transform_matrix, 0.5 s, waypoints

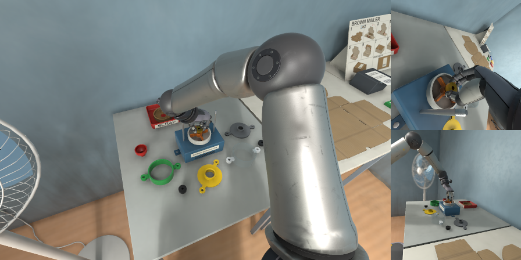R 529 -211 98, 0 -1 -100, 24 -97 1, 17, tips 13 25 104, 21 54 105, 4 54 105, -8 34 49. Base. Head -22 48. Camera 124 -31 581, 62 -26 -74, -38 -92 0
matrix: 0.971 0.240 0.004 0.529 0.240 -0.971 -0.005 -0.211 0.003 0.006 -1.000 0.098; gripper: 0.017; thumb: 0.013 0.025 0.104; index: 0.021 0.054 0.105; middle: 0.004 0.054 0.105; ring: -0.008 0.034 0.049
base: 0.000 0.000 0.000
head: -0.390 0.832

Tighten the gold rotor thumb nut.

matrix: 0.996 0.088 0.004 0.529 0.088 -0.996 -0.003 -0.212 0.004 0.004 -1.000 0.098; gripper: 0.001; thumb: 0.022 0.073 0.067; index: 0.016 0.026 0.091; middle: 0.004 0.027 0.089; ring: -0.008 0.035 0.048
head: -0.388 0.832
